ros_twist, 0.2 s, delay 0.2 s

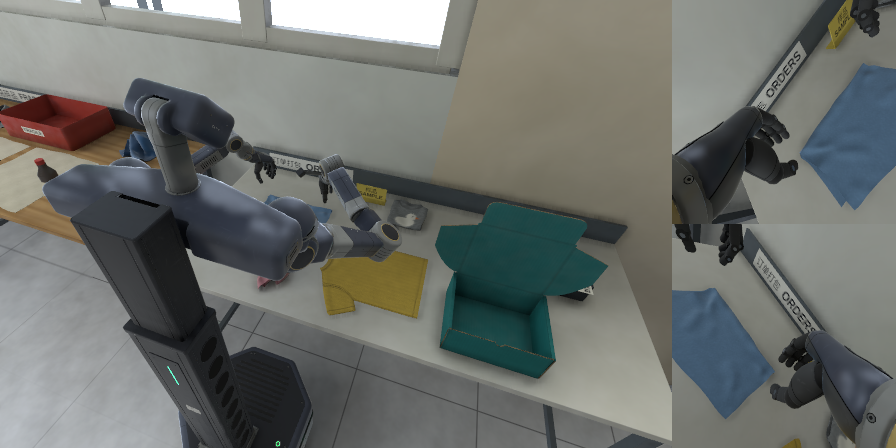R 585 -107 127, 3 0 -100, 91 41 3, 36, tips 15 21 124, 21 72 125, 4 73 125, -13 73 122, -27 75 109. L 612 157 124, 2 -1 -100, -91 41 -2, 36, tips 15 -21 124, 21 -72 126, 4 -72 125, -12 -73 121, -28 -75 109. Base. Camera -417 -473 923, 72 22 -66, 33 -94 4

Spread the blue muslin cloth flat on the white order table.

right_twist: {linear: {x: -0.029, y: 0.002, z: 0.006}, angular: {x: -0.01, y: 0.01, z: 0.13}}
right_gripper: {position: 0.037}
right_thumb: {thumb_x: 0.000, thumb_y: 0.000, thumb_z: 0.000}
right_index: {index_x: 0.000, index_y: 0.000, index_z: 0.000}
right_middle: {middle_x: 0.000, middle_y: 0.000, middle_z: 0.000}
right_ring: {ring_x: 0.000, ring_y: 0.000, ring_z: 0.000}
right_little: {little_x: 0.000, little_y: 0.000, little_z: 0.000}
left_twist: {linear: {x: -0.011, y: -0.004, z: 0.007}, angular: {x: 0.01, y: 0.02, z: -0.14}}
left_gripper: {position: 0.037}
left_thumb: {thumb_x: 0.000, thumb_y: 0.000, thumb_z: 0.000}
left_index: {index_x: 0.000, index_y: 0.000, index_z: 0.000}
left_middle: {middle_x: 0.000, middle_y: 0.000, middle_z: 0.000}
left_ring: {ring_x: 0.000, ring_y: 0.000, ring_z: 0.000}
left_little: {little_x: 0.000, little_y: 0.000, little_z: 0.000}
cmd_vel: {linear: {x: 0.000, y: 0.000}, angular: {z: 0.00}}
